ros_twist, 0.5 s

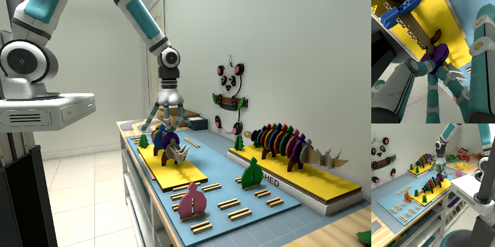R 468 77 183, 0 -2 -100, 30 -95 2, 2, tips 0 -8 146, 95 -30 143, 6 8 146, -6 7 146, -95 -31 143. Base. Camera 435 -670 371, 12 97 -22, 99 -13 -1

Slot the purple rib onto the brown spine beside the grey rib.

twist: {linear: {x: 0.000, y: -0.001, z: -0.024}, angular: {x: 0.00, y: 0.01, z: 0.00}}
gripper: {position: 0.007}
thumb: {thumb_x: 0.000, thumb_y: 0.000, thumb_z: 0.000}
index: {index_x: 0.000, index_y: 0.000, index_z: 0.000}
middle: {middle_x: 0.000, middle_y: 0.000, middle_z: 0.000}
ring: {ring_x: 0.000, ring_y: 0.000, ring_z: 0.000}
little: {little_x: 0.000, little_y: 0.000, little_z: 0.000}
cmd_vel: {linear: {x: 0.000, y: 0.000}, angular: {z: 0.000}}
